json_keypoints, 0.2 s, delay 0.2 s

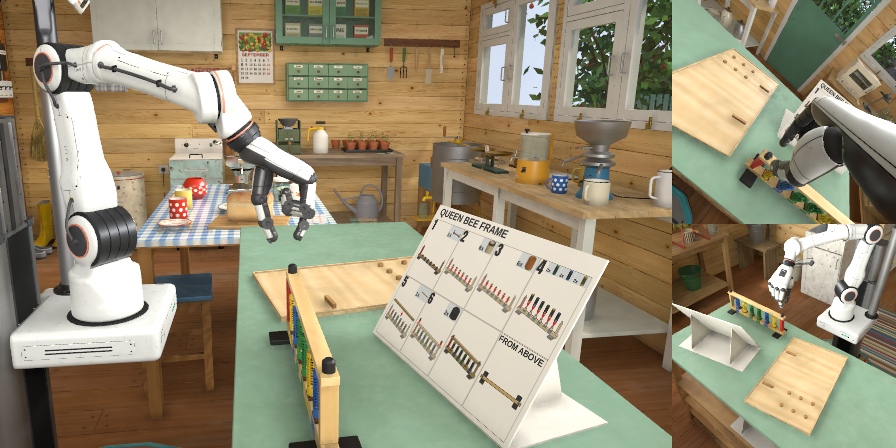R 452 -177 222, 0 0 -100, 98 18 0, 16, tips 22 40 177, 22 92 178, 9 62 99, -14 58 89, -31 56 81. Base. Camera 386 -1229 486, 15 96 -23, 99 -15 1
{"arm": {"points": [452.5, -176.9, 342.3, 434.6, -180.6, 222.4, 469.5, -174.2, 222.2], "thumb": [21.6, 40.4, 176.9], "index": [21.7, 92.4, 178.3], "middle": [9.1, 62.1, 99.4], "ring": [-14.2, 58.3, 88.7], "little": [-30.5, 56.2, 81.2]}, "base": [0.0, 0.0, 0.000]}

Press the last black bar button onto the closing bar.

{"arm": {"points": [438.6, -177.3, 386.1, 420.5, -180.7, 266.3, 455.0, -174.4, 266.0], "thumb": [21.8, 39.8, 176.9], "index": [22.2, 91.9, 178.1], "middle": [9.1, 61.7, 104.6], "ring": [-14.2, 58.3, 92.5], "little": [-30.5, 56.2, 83.9]}, "base": [0.1, 0.2, 0.000]}
